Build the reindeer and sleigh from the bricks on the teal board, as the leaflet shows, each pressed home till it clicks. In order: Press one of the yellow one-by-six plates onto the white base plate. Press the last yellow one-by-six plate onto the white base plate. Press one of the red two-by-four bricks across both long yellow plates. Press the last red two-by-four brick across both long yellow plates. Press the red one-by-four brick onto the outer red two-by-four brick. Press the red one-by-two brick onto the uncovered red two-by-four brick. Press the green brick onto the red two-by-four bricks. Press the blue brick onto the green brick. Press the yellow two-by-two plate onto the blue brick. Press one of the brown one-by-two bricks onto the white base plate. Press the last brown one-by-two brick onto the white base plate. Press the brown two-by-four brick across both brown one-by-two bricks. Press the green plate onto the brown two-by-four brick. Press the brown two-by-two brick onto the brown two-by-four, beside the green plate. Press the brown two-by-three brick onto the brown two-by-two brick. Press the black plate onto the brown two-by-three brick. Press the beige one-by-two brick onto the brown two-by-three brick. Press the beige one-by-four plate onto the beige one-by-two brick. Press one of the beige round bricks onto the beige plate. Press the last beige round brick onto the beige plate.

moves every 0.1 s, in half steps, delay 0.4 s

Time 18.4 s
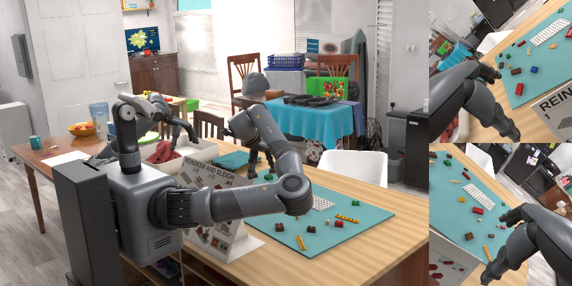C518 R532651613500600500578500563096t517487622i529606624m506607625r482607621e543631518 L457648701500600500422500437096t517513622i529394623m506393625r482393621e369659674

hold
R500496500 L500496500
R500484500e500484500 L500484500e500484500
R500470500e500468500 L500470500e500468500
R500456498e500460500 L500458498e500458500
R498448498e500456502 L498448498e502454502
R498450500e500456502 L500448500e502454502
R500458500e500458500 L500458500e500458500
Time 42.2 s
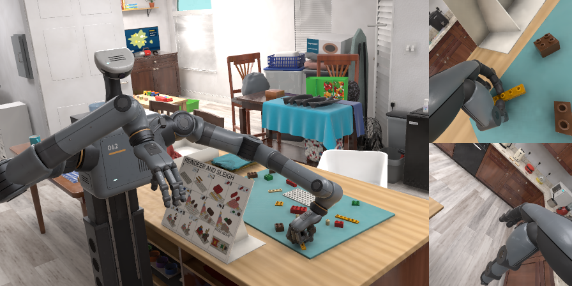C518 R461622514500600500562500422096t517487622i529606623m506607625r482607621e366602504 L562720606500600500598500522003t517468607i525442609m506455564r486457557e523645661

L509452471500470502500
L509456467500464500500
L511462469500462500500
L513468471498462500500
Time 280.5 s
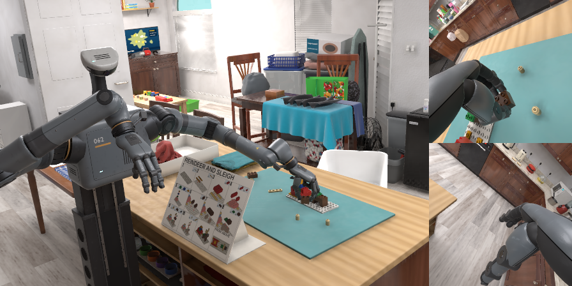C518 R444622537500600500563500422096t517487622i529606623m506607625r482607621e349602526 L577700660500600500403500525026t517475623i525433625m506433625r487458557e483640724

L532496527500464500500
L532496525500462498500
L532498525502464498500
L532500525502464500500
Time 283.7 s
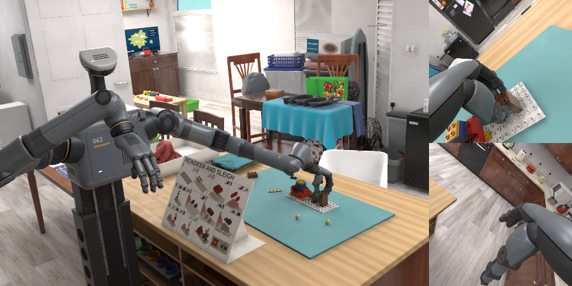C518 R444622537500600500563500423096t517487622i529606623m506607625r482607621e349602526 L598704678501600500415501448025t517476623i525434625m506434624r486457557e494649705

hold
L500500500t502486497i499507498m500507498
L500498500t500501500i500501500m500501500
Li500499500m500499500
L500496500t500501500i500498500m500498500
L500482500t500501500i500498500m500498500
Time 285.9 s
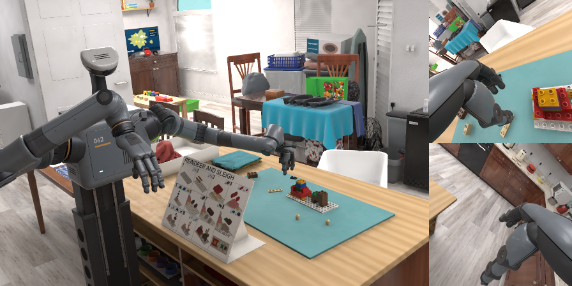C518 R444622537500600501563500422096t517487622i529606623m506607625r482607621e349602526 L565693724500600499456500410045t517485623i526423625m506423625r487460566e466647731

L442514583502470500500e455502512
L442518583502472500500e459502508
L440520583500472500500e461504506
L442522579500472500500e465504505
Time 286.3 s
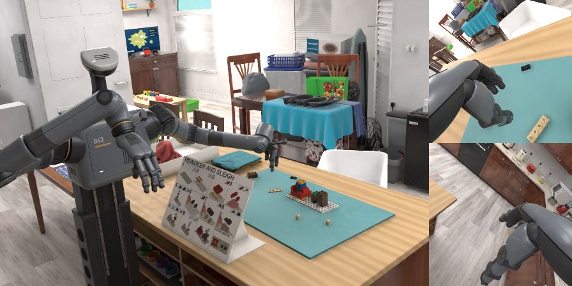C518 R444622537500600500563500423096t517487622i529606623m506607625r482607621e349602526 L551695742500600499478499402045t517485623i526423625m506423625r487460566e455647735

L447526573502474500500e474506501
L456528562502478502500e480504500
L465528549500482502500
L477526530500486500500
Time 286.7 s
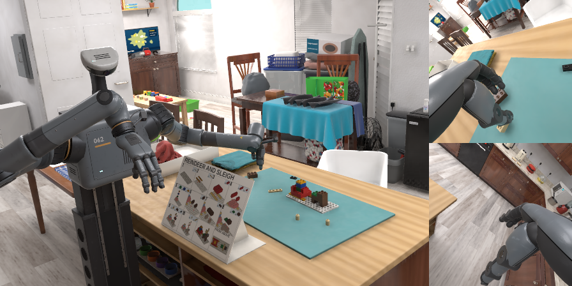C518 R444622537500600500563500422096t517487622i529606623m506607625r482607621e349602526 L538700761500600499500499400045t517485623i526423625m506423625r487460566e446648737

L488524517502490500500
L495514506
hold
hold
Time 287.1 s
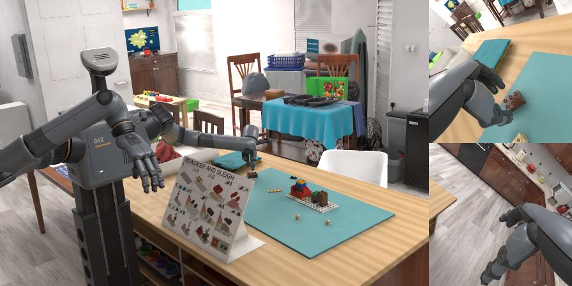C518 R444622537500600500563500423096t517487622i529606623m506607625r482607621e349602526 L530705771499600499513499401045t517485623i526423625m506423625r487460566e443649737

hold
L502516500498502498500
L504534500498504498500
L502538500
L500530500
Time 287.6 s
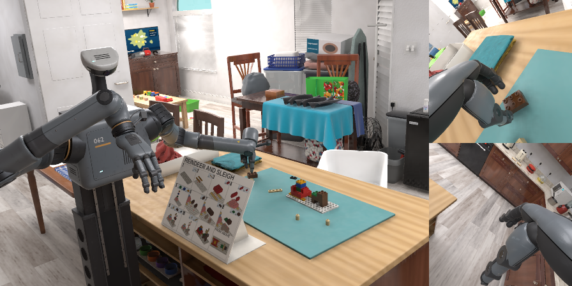C518 R444622537500600500563500422096t517487622i529606623m506607625r482607621e349602526 L529708772499600500516500401045t517485623i526423625m506423625r487460566e443650736

L500516500
hold
hold
hold
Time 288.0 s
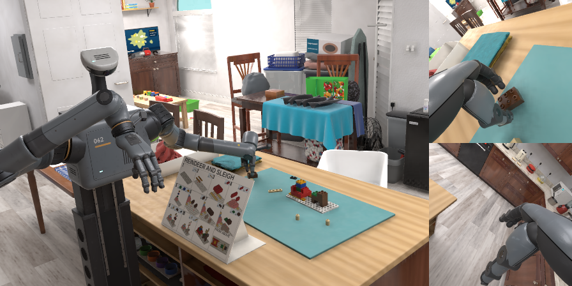C518 R445622537500600500563500422096t517487622i529606623m506607625r482607621e349602526 L530714772500600499514499401045t517485623i526423625m506423625r487460566e444652735

L500500500
Lt500495500i500505500m500506500
hold
Lt500495500i500505500m500506500
Lt500496500i500505500m500506500
Lt500496500i500505500m500506500
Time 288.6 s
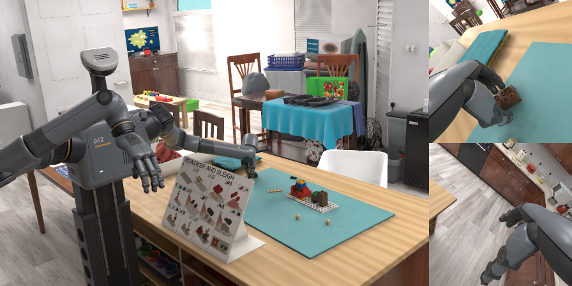C518 R444622537500600500563500422096t517487622i529606623m506607625r482607621e349602526 L530716772500600499514499401045t517485623i526423625m506423625r487460566e444653734

Lt500496500i499505500m500506500
Lt500501500i499506500m500501500
Lt500495499i500503499m500503498
Lt501483496i499507498m500508496r500500498
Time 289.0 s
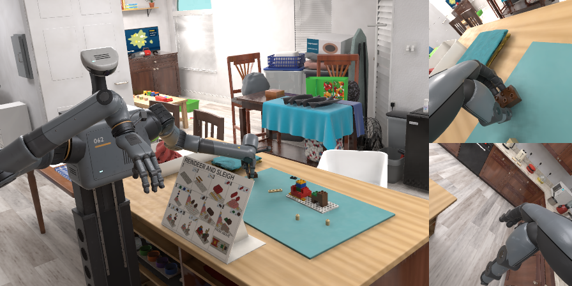C518 R444622537500600500563500422096t517487622i529606623m506607625r482607621e349602526 L530716772500600499514499401031t517478624i526430625m506431625r487460566e444653734

Lt503472492i499511496m500512495r500500497
Lt503471491i499512496m500513495r500500497
Lt503471491i499514496m500514495r500500497
Lr500500497
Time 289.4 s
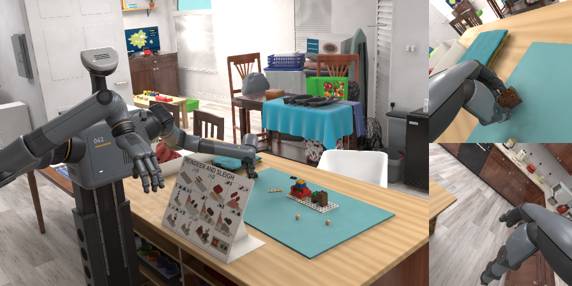C518 R444622537500600500563500423096t517487622i529606623m506607625r482607621e349602526 L530716772500600499514499401028t516478624i525433625m506434624r487460566e444653734

Lr500500497
Lt504472491r500500497
hold
L500492500r500499498
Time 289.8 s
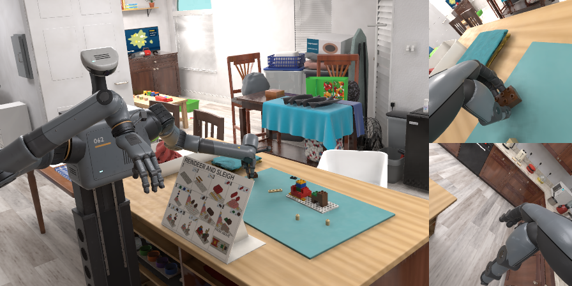C518 R444622537500600500563500422096t517487622i529606623m506607625r482607621e349602526 L530716772500600499514499401026t516476623i525434624m506434624r487460562e444653734

L500478500502500500500
L507462491502504500500
L519452472500512500500r500499499e501480512
L535450451500520500500
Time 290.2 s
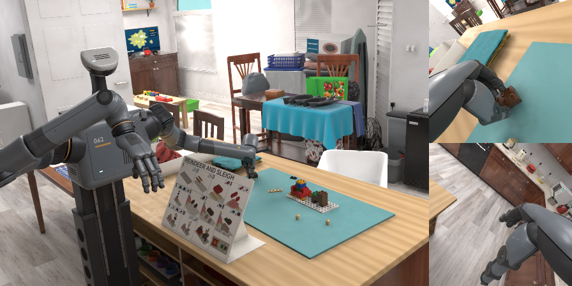C518 R444622537500600500563500422096t517487622i529606623m506607625r482607621e349602526 L530716772500600499514499401026t516476623i525434625m506434625r487460559e444653734

L549454432500526500500
L558464421500528500500
L560470417500528500500e536492498
L560474415500528500500e541492496
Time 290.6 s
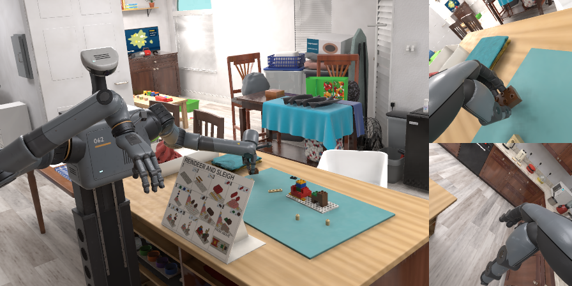C518 R444622537500600500563500422096t517487622i529606623m506607625r482607621e349602526 L532708769500600500510500401026t516476623i525434625m506434625r487459558e443650736

L558478415500528500500e545494492
L558480415498528500500e547494491
L560480415498528500500
L560482415500530500500
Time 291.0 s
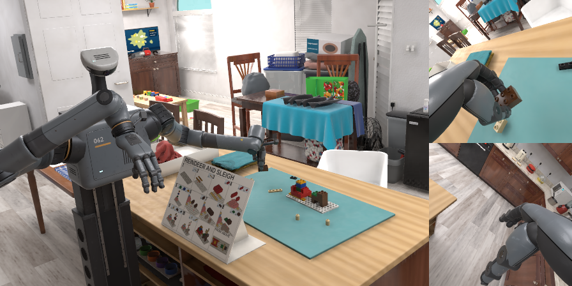C518 R444622537500600500563500422096t517487622i529606623m506607625r482607621e349602526 L544700753501600501489501401026t516476623i525434625m506434625r487458557e449648736

L560484415500530500500
L561486413498528500500e554490477
L559488413498528500500e554486477
L558490415500528500500
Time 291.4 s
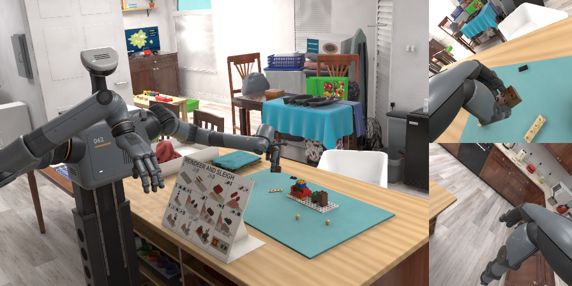C518 R444622537500600500563500422096t517487622i529606623m506607625r482607621e349602526 L559694732500600500466501406026t516476623i525434625m506434625r487458557e463647733

L560490415498528500500
L561492413498530500500
L561496413500530498500
L560500415500528498500e550490457
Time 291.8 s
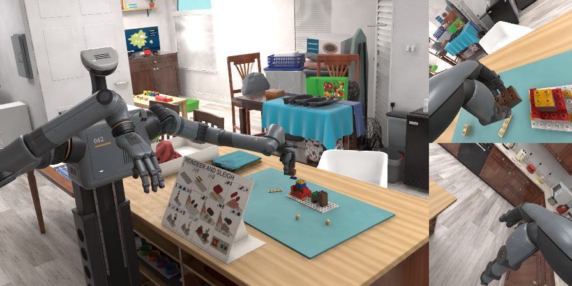C518 R445622537500600500563500422096t517487622i529606623m506607625r482607621e349602526 L570692715500600500448500415026t516476623i525434625m506434625r487458557e472645729

L556504417498528500500
L549510426498524500500
L542518440498520498500
L528524459498516498500
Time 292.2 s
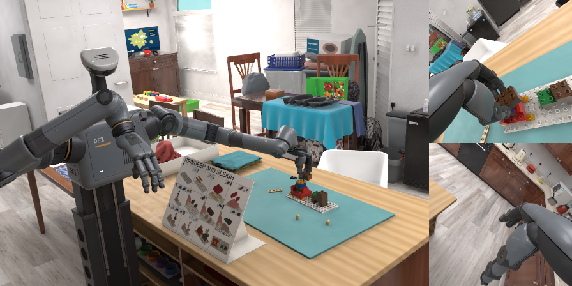C518 R444622537500600500563500422096t517487622i529606623m506607625r482607621e349602526 L586690694500600501428500430026t516476623i525434625m506434625r487458557e488643717

L514526479500510498500
L505520492
L500510498
L498504500498500500500
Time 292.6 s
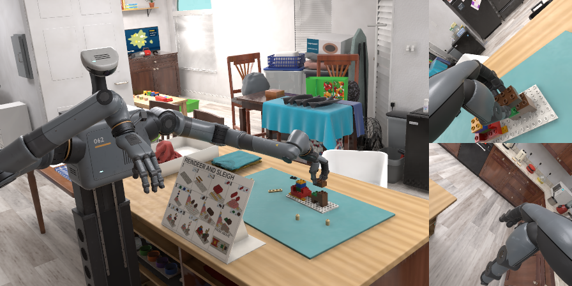C518 R445622537500600500563500422096t517487622i529606623m506607625r482607621e349602526 L596692680500600500418500442026t516476623i525434625m506434625r487458557e494644709

hold
hold
L500502502500506500500
L500506504500510500500
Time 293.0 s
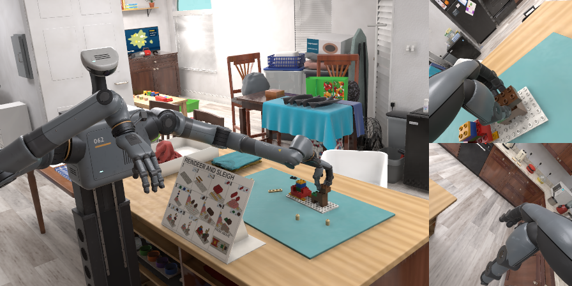C518 R444622537500600500563500422096t517487622i529606623m506607625r482607621e349602526 L598696677500600500416501446026t516476623i525434625m506434625r487458557e495646706

L502506504500508500500
L500506500
L500506498
L500506500
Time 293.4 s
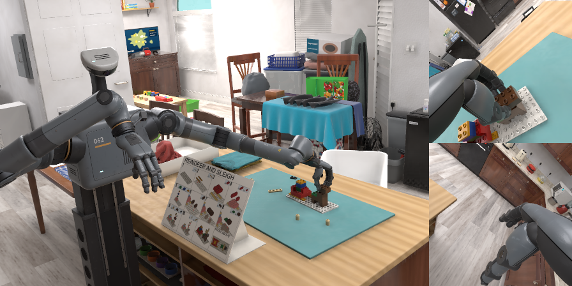C518 R445622537500600500563500422096t517487622i529606623m506607625r482607621e349602526 L598697677500600500415500448026t516476623i525434625m506434625r487458557e495646707

L500508500
L500514500
L500518500
L500522500
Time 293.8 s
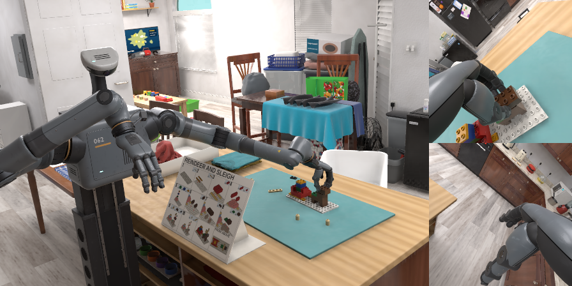C518 R444622537500600500563500423096t517487622i529606623m506607625r482607621e349602526 L598698677500600500413500451026t516476623i525434625m506434625r487458557e494646707

L500526502
L500526500
hold
hold
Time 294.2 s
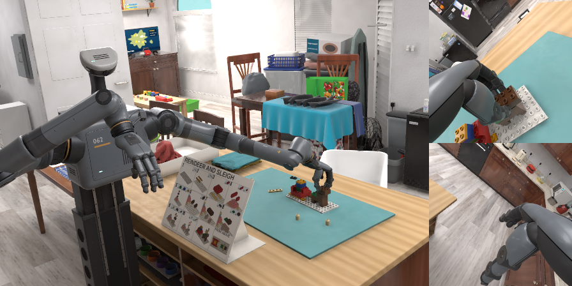C518 R444622537500600500563500423096t517487622i529606623m506607625r482607621e349602526 L598699677501600500413501451025t516476623i525434625m506434624r487458557e494646707

L500520502
L500512502
L500506502
L500502500
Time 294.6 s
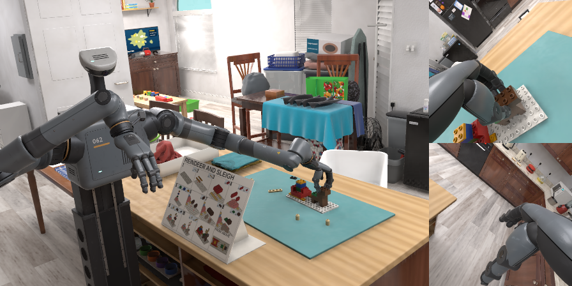C518 R443622537500600500563500423096t517487622i529606623m506607625r482607621e349602526 L598700677501600500413501451025t516476623i525434625m506434624r487458557e494647707

L500500500
hold
hold
Lt502485497i499507498m500507498
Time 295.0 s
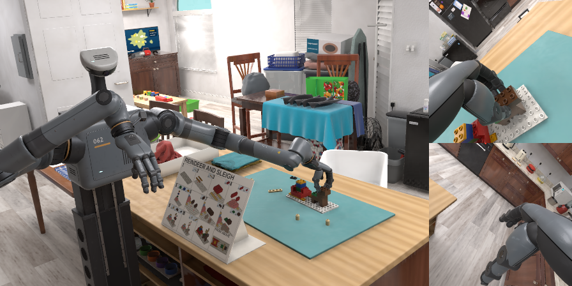C518 R444622537500600500563500422096t517487622i529606623m506607625r482607621e349602526 L598699677501600500413500451025t516476623i525434625m506434624r487458557e494646707

L500500500t500501500i500501500m500501500
Li500499500m500499500
Lt500501500i500498500m500498500
Lt500501500i500498500m500498500
Lt500502500i500497500m500497500
Lt500506500i501494500m500493500r500501503
Lt500504500r500501505
Lt500501500r500502506
Lr500501506
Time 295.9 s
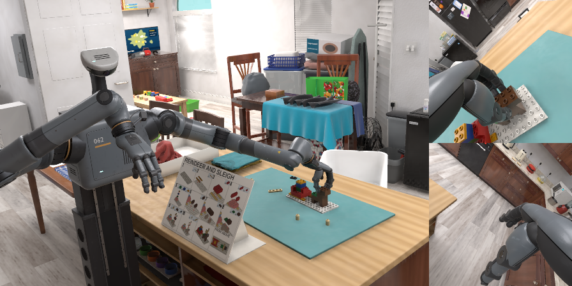C518 R444622537500600500563500422096t517487622i529606623m506607625r482607621e349602526 L598699677500600500413500451031t516479624i526431625m506432625r487458557e494646707

hold
hold
L500488500r500500501
L500472500e503482508
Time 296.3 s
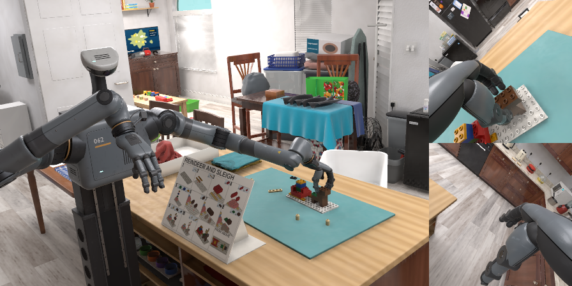C518 R444622537500600500563500422096t517487622i529606623m506607625r482607621e349602526 L598699677500600500413500451041t516483624i526425625m506425625r487460563e494646707

L497460514500496500500
L490458537500492500500
L490468539500492500500
L496484522
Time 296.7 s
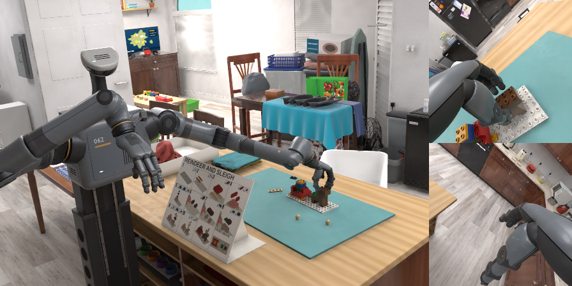C518 R445622537500600500563500422096t517487622i529606623m506607625r482607621e349602526 L598696677500600500413500451041t516482624i526425625m506425625r487460566e495645708

hold
hold
hold
hold
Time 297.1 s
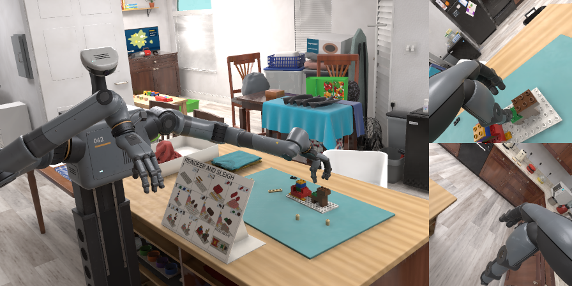C518 R444622537500600500563500423096t517487622i529606623m506607625r482607621e349602526 L596690684501600500415500447041t516482624i526425625m506425625r487460566e493642712

hold
Lt500503501i500495501m500504498
Lt500512502i501486502m500518487
Lt501522500i502480501m500529468
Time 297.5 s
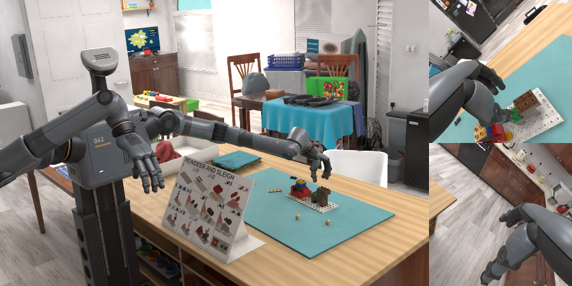C518 R445622537500600500563500422096t517487622i529606623m506607625r482607621e349602526 L596690684500600500415500447041t516482624i526425625m506425625r487460566e493642712

Lt501524498i502477498m500524460
Lt501519497i502484497m500511467
Lm500503486
Lt500504499m500501494
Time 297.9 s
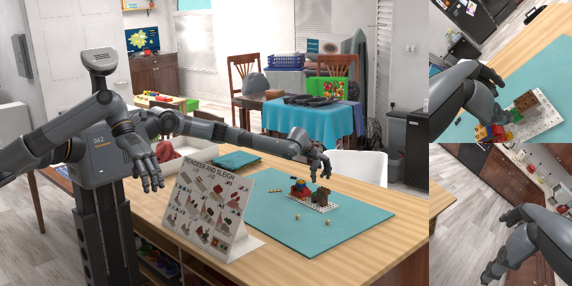C518 R445622537500600500563500422096t517487622i529606623m506607625r482607621e349602526 L596690684500600500415500447050t517494625i527411627m506445609r487460566e493642712

Lm500500497
hold
Lt500498501i500502501
L497490508500498500500t499492501i499508501m500500499
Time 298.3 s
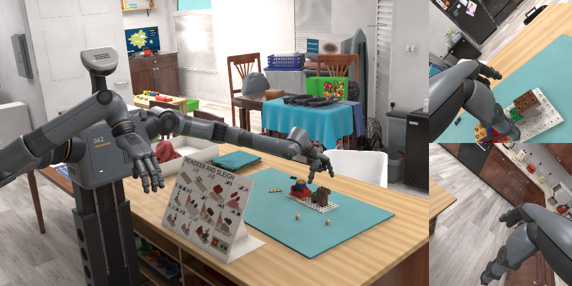C518 R444622537500600500563500422096t517487622i529606623m506607625r482607621e349602526 L596690684500600500415500447070t517513622i529395624m506457578r487460566e493642712

L494478518500494502500t500489501i499511501
L492480537500492502500t500489501i499512500
L486488557500490500500t500490497i499511493
L483500573500486500500t500488491i499512488
L482508585500484500500t500487485i499511486
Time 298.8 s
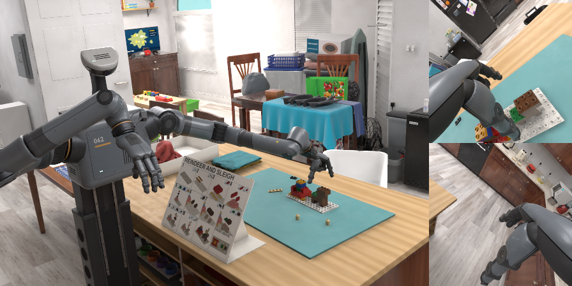C518 R445622537500600500563500422096t517487622i529606623m506607625r482607621e349602526 L596689684500600500416500446065t517509623i529399625m506456575r487460566e493641713

L481514589500482500500t500489487i499510490e473498530
L482518587500482500500t500490493i499510496e475498526
L482522585502484500500t500492498i500505499e476502522
L480524582502484500500t500495499i500504499m500500499e474504520
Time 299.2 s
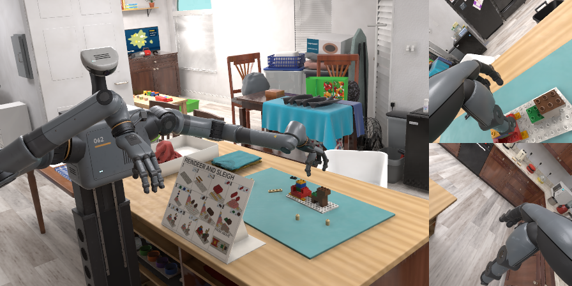C518 R444622537500600501563500422096t517487622i529606623m506607625r482607621e349602526 L594686696500600500420500439041t517494620i527417618m506456575r487460566e489640718

L480526584500482500500t500500499i500502500m500500501
L482530585500482500500t500499500i500502500m500500501
L482534581502484500500t500498500
L482534581502484500500i500504499m500500499
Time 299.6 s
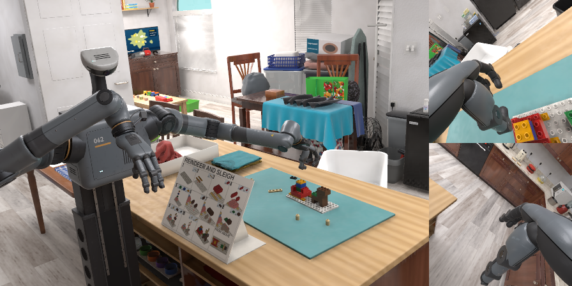C518 R444622537500600501563500422096t517487622i529606623m506607625r482607621e349602526 L589691718500600500430500429020t517479608i526429609m506456575r487460566e482640724

L482536579500484500500t500492498i499509497m500500497r500500498
L483538577500484500500t500499500i500501500m500500499r500499500
L483540571502486498500i500496501m500500501r500500501
L484542563502486498500t500503501e502506496
